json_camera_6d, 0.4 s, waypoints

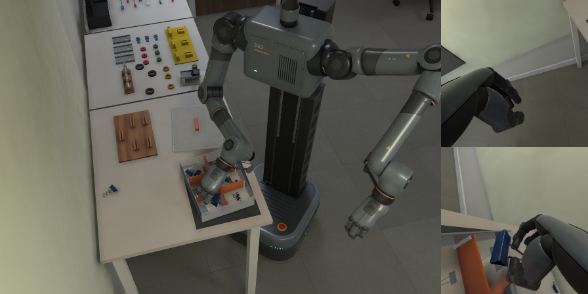R -49 191 1604, -32 65 69, -51 50 -70, 6, tips 16 29 107, 25 60 109, 6 45 63, -13 42 57. L 422 255 1348, 2 66 75, 75 -51 43, 15, tips 17 -31 123, 25 -63 125, 6 -63 125, -13 -41 67. Base. Camera 1383, -3 -67 -74
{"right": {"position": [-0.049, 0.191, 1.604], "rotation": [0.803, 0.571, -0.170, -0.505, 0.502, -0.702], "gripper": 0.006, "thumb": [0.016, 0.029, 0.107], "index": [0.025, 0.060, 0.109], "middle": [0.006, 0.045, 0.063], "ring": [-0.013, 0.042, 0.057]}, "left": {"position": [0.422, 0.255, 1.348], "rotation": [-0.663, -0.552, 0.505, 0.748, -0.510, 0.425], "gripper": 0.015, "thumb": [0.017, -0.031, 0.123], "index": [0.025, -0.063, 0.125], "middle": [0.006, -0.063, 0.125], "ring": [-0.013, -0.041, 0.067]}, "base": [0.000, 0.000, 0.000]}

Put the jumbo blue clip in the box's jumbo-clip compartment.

{"right": {"position": [-0.047, 0.221, 1.637], "rotation": [0.810, 0.556, -0.186, -0.503, 0.495, -0.709], "gripper": 0.000, "thumb": [0.018, 0.034, 0.106], "index": [0.025, 0.054, 0.106], "middle": [0.006, 0.045, 0.063], "ring": [-0.013, 0.042, 0.058]}, "left": {"position": [0.422, 0.255, 1.348], "rotation": [-0.663, -0.552, 0.505, 0.748, -0.510, 0.425], "gripper": 0.015, "thumb": [0.017, -0.031, 0.123], "index": [0.025, -0.063, 0.125], "middle": [0.006, -0.063, 0.125], "ring": [-0.013, -0.041, 0.067]}, "base": [0.000, 0.000, 0.000]}
